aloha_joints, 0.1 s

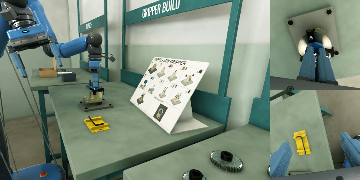R joints 26 -6 140 0 -110 -136, 391 -367 239, 38 -18 -91, -88 -36 -30, 94. L joints -31 23 83 0 -106 -148, 501 -40 120, 0 0 -100, 1 -100 0, 9. Torso joints 805. Base. Camera 640 -897 305, 8 97 -24, 100 -7 3
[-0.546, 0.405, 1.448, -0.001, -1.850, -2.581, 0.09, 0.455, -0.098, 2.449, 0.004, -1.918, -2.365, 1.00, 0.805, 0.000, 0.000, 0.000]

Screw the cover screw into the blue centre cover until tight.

[-0.546, 0.404, 1.445, 0.000, -1.846, -2.861, 0.25, 0.455, -0.097, 2.448, 0.004, -1.918, -2.365, 1.00, 0.805, 0.000, 0.000, 0.000]
